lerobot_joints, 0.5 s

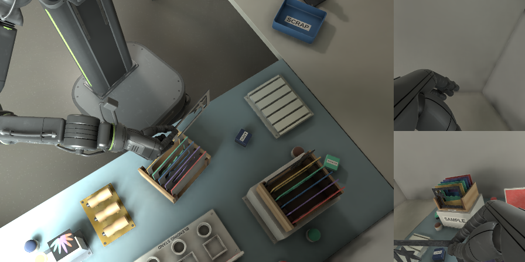R joints 27 60 -24 112 80 -42 57, 535 -193 214, 8 85 -52, 99 -11 -4, 0, tips 13 34 105, 14 45 106, 5 36 57, -8 34 51, -18 34 46. L joints -15 132 32 134 -124 74 -6, 512 260 414, 83 -24 -50, -29 -96 -2, 81, tips 13 10 103, 18 -89 104, 3 -89 105, -11 -90 102, -24 -88 86. Torso joints 709. Base. Camera 789 -379 1030, -24 26 -94, 75 66 -1
{"right_j1.pos": 27.1, "right_j2.pos": 59.7, "right_j3.pos": -24.3, "right_j4.pos": 112.5, "right_j5.pos": 80.5, "right_j6.pos": -42.3, "right_j7.pos": 56.9, "right_grip.pos": 0, "right_thumb_x.pos": 12.9, "right_thumb_y.pos": 34.2, "right_thumb_z.pos": 104.8, "right_index_x.pos": 13.6, "right_index_y.pos": 45.1, "right_index_z.pos": 106.0, "right_middle_x.pos": 5.1, "right_middle_y.pos": 36.4, "right_middle_z.pos": 56.8, "right_ring_x.pos": -8.4, "right_ring_y.pos": 34.4, "right_ring_z.pos": 50.8, "right_little_x.pos": -18.1, "right_little_y.pos": 34.3, "right_little_z.pos": 45.8, "left_j1.pos": -15.1, "left_j2.pos": 131.6, "left_j3.pos": 32.1, "left_j4.pos": 134.3, "left_j5.pos": -123.8, "left_j6.pos": 73.6, "left_j7.pos": -5.8, "left_grip.pos": 100, "left_thumb_x.pos": 12.6, "left_thumb_y.pos": 10.3, "left_thumb_z.pos": 103.3, "left_index_x.pos": 17.8, "left_index_y.pos": -89.0, "left_index_z.pos": 104.3, "left_middle_x.pos": 3.3, "left_middle_y.pos": -89.5, "left_middle_z.pos": 105.3, "left_ring_x.pos": -10.6, "left_ring_y.pos": -90.1, "left_ring_z.pos": 102.1, "left_little_x.pos": -23.6, "left_little_y.pos": -87.9, "left_little_z.pos": 85.7, "t1.pos": 709.3, "forward.pos": 0.0, "left.pos": 0.0, "turn_left.pos": 0.0}

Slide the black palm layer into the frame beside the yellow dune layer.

{"right_j1.pos": 8.1, "right_j2.pos": 70.9, "right_j3.pos": -7.9, "right_j4.pos": 107.3, "right_j5.pos": 109.0, "right_j6.pos": -40.3, "right_j7.pos": 29.8, "right_grip.pos": 0, "right_thumb_x.pos": 14.2, "right_thumb_y.pos": 41.3, "right_thumb_z.pos": 102.7, "right_index_x.pos": 14.6, "right_index_y.pos": 37.5, "right_index_z.pos": 103.1, "right_middle_x.pos": 5.1, "right_middle_y.pos": 36.4, "right_middle_z.pos": 57.5, "right_ring_x.pos": -8.8, "right_ring_y.pos": 33.7, "right_ring_z.pos": 51.4, "right_little_x.pos": -17.8, "right_little_y.pos": 34.3, "right_little_z.pos": 45.7, "left_j1.pos": -15.2, "left_j2.pos": 131.7, "left_j3.pos": 32.1, "left_j4.pos": 134.2, "left_j5.pos": -123.8, "left_j6.pos": 73.6, "left_j7.pos": -5.7, "left_grip.pos": 100, "left_thumb_x.pos": 12.6, "left_thumb_y.pos": 10.3, "left_thumb_z.pos": 103.3, "left_index_x.pos": 17.8, "left_index_y.pos": -89.0, "left_index_z.pos": 104.3, "left_middle_x.pos": 3.3, "left_middle_y.pos": -89.5, "left_middle_z.pos": 105.3, "left_ring_x.pos": -10.6, "left_ring_y.pos": -90.1, "left_ring_z.pos": 102.1, "left_little_x.pos": -23.6, "left_little_y.pos": -87.9, "left_little_z.pos": 85.7, "t1.pos": 709.3, "forward.pos": 0.0, "left.pos": 0.0, "turn_left.pos": 0.0}
